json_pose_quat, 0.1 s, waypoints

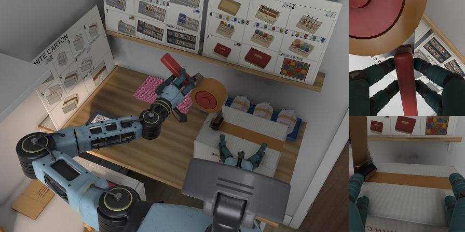R 505 74 1093, 98 17 -11, 17 -99 0, 112, tips 19 -66 131, 19 66 131, -19 66 131, -19 -66 131. L 577 315 1237, 100 -1 0, 1 74 -68, 15, tips 19 13 129, 19 -18 130, -19 -14 130, -19 17 132. Base. Camera -211 -37 1993, 61 30 -74, 43 -90 -1
{"right": {"position": [0.505, 0.074, 1.093], "rotation": [0.056, -0.743, -0.063, -0.664], "gripper": 0.112, "thumb": [0.019, -0.066, 0.131], "index": [0.019, 0.066, 0.131], "middle": [-0.019, 0.066, 0.131], "ring": [-0.019, -0.066, 0.131]}, "left": {"position": [0.577, 0.315, 1.237], "rotation": [0.660, -0.253, 0.658, -0.259], "gripper": 0.015, "thumb": [0.019, 0.013, 0.129], "index": [0.019, -0.018, 0.130], "middle": [-0.019, -0.014, 0.130], "ring": [-0.019, 0.017, 0.132]}, "base": [0.000, 0.000, 0.000]}

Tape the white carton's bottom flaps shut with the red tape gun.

{"right": {"position": [0.507, 0.074, 1.087], "rotation": [0.057, -0.748, -0.064, -0.658], "middle": [-0.019, 0.070, 0.130], "ring": [-0.019, -0.064, 0.131]}, "left": {"position": [0.580, 0.357, 1.218], "rotation": [0.648, -0.276, 0.651, -0.282], "gripper": 0.000, "thumb": [0.019, -0.012, 0.115], "index": [0.019, 0.027, 0.097], "middle": [-0.019, 0.029, 0.094], "ring": [-0.019, -0.030, 0.096]}, "base": [0.000, 0.000, 0.001]}
